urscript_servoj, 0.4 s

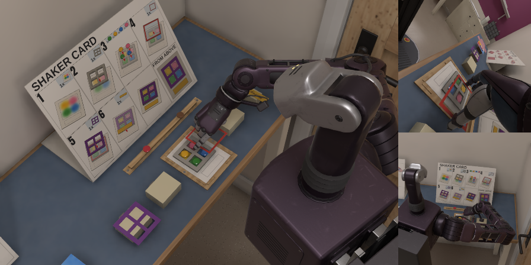R joints 48 49 -68 100 92 -53 -76, 447 -103 51, 27 8 -96, -26 96 1, 53, tips 12 -5 105, 13 84 105, 5 37 55, -8 36 49, -18 34 44. Torso joints 720. Base. Camera -141 367 1150, 45 -34 -82, -60 -80 0
servoj([0.8355, 0.8576, -1.1937, 1.7405, 1.6005, -0.9245, -1.3179])
rq_move(87)
set_thumb([0.012, -0.005, 0.105])
set_index([0.013, 0.084, 0.105])
set_middle([0.005, 0.037, 0.055])
set_ring([-0.008, 0.036, 0.049])
set_little([-0.018, 0.034, 0.044])
set_torso([0.720])
set_base([0.000, 0.000, 0.0000])

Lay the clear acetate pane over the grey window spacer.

servoj([0.8148, 0.7604, -1.2271, 1.7241, 1.4921, -0.8856, -1.2288])
rq_move(133)
set_thumb([0.012, 0.002, 0.106])
set_index([0.013, 0.076, 0.107])
set_little([-0.018, 0.034, 0.045])
